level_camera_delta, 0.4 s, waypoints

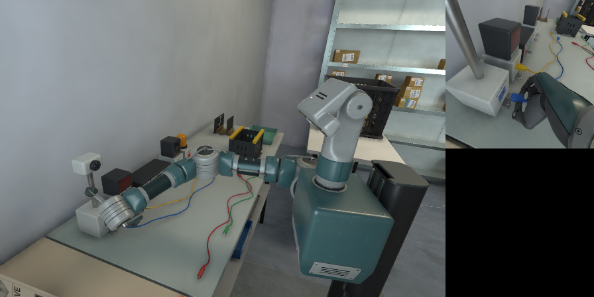R -328 591 663, -45 88 16, 35 0 94, 6, tips 18 32 106, 18 61 108, 6 45 64, -10 42 57, -22 41 52. Base. Camera 630, 2 39 92, 100 -5 0

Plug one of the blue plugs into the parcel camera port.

R498501500500500501494t499501499i501496498m500500500r500500500l501499501 B500500500
